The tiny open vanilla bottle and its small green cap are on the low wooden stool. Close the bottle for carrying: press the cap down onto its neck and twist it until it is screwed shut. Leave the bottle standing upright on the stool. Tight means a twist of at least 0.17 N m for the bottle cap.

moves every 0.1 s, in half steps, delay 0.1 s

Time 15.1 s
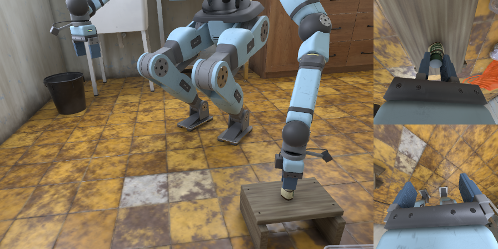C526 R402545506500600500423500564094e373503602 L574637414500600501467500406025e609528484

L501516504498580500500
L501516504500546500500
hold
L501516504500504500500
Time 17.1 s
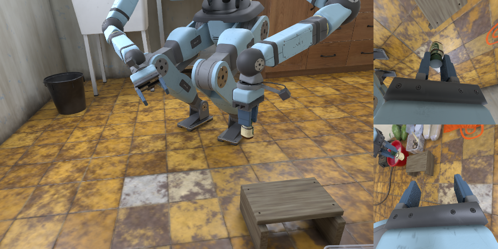C526 R473576460547555431412534467074e410527580 L540586430501600500435500424025e624514478

R537506489482490500500 L473486517500496502500
R535504490484490500500 L473486515500496500500
R541502490484490500500e488440431 L475486514500496500500
R533504490484492500500e487414411 L475486514500496500500
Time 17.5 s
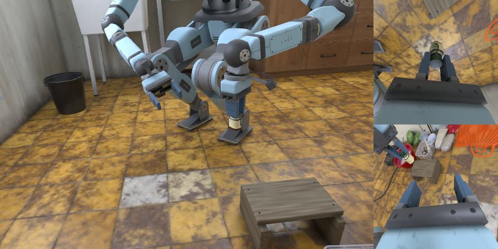C526 R483577456553543427415528455074e411523572 L533581434500600500438500421025e621516478

R526508490484492502497e505420417 L471486517500496500500
R548510487472486503500e543454430 L448476531500492500500
R578510482457482502496e581490444 L421466550500490500500
R585508484455482500500e594514463 L411468560500490500500
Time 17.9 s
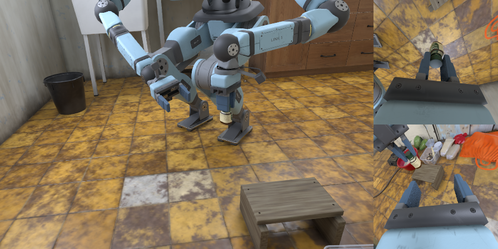C526 R492578454559531425419518444072e414508554 L525577439500600500442500419025e616520478

R571504489461484501500e587528486 L419476565502490500500
R542502494476490502500e553520498 L437484554
L456494539
L476498522
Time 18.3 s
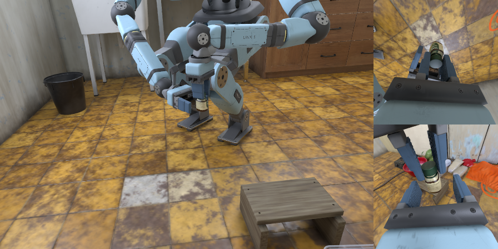C526 R507579451567510427426500432070e432511549 L507571452501600500447500415025e603528479

hold
R500500500 L500500500
hold
hold
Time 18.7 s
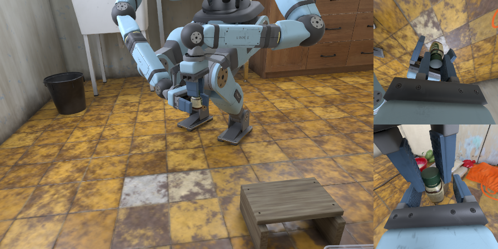C526 R507580451567510427426500432070e432512549 L504571454500600500447501415025e601529480

hold
R500500500500500500460
R500500500500500500460
R500500500500500500460
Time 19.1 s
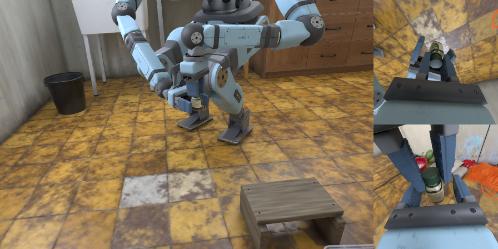C526 R507580451567510427426500432070e432512549 L504571454500600500447501415025e601529480

R500500500500500500460
R500500500500500500460
R500500500500500500490
R500500500500500500490 L500500500500512500500
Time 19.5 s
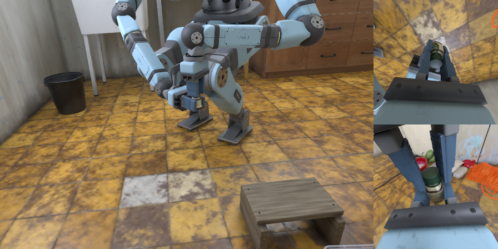C526 R507580451567510427426500432029e432512549 L504571454500600500447500415025e601529480

R500500500500500500490 L500500502500536500500
L500500502500556500500
L500500502500564500500
L500500502500566500500
